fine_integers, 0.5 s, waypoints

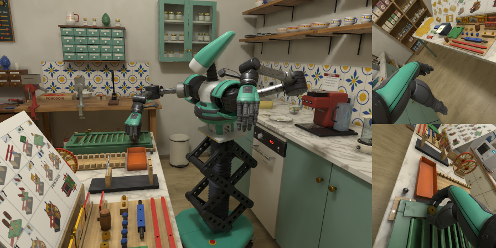R 494 0 927, -1 0 -100, 56 83 -1, 27, tips 15 26 124, 24 68 125, 6 68 125, -10 41 66, -21 39 59. L 235 568 1130, 1 0 -100, -57 -82 -1, 96, tips 15 12 123, 21 -106 124, 4 -106 125, -13 -107 122, -28 -104 102. Base. Camera 779 1340 1366, -38 -89 -25, -92 39 2
49440,-4,92660,-9229,-29953,53,2685,1524,2582,12391,2390,6783,12536,637,6751,12505,-973,4060,6619,-2148,3943,5926,23530,56759,112966,-29983,9327,-192,9600,1509,1200,12308,2107,-10572,12421,400,-10627,12528,-1253,-10685,12156,-2815,-10442,10219,0,0,0

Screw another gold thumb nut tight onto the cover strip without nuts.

49283,-112,92587,-9251,-29946,41,1703,1524,2882,12391,2392,6040,12541,636,6059,12509,-976,4017,6565,-2131,3941,5928,23518,56768,112994,-30076,9342,-119,9600,1509,1200,12309,2107,-10572,12421,400,-10627,12528,-1253,-10685,12156,-2816,-10442,10219,-5,-1,-8
